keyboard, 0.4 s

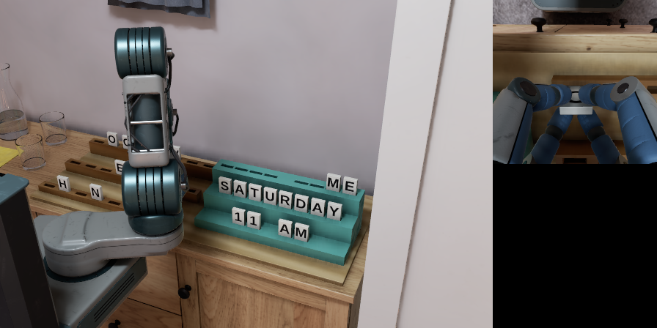R -216 846 1230, 0 100 0, -36 0 93, 17, tips 0 -18 158, 19 0 158, 0 18 158, -17 0 158. Base. Camera 917, -1 51 86, 100 1 0

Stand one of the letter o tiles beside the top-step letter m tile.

> r37 x17 thumb 0 3 -2 index -6 0 -4 middle 0 -6 -3 ring 6 0 -4
